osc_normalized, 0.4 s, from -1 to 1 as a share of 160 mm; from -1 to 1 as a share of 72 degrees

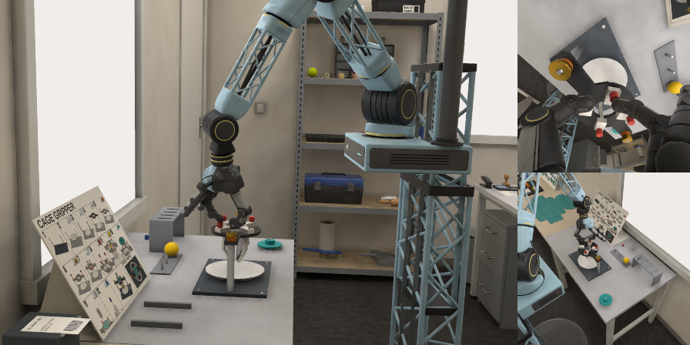R 556 248 176, -7 -19 -98, 78 -62 6, 26, tips 0 -27 158, 30 124 157, 0 23 158, -30 122 159. Base. Camera 515 1873 574, -3 -99 -15, -100 2 3

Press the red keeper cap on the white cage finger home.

[0.319, -0.139, 0.094, -0.006, 0.006, -0.346, 0.57, 0.000, 0.000, 0.000, 0.000, 0.000, 0.000, 0.000, 0.002, -0.001, 0.000, 0.000, 0.000, 0.000, 0.000, 0.000]
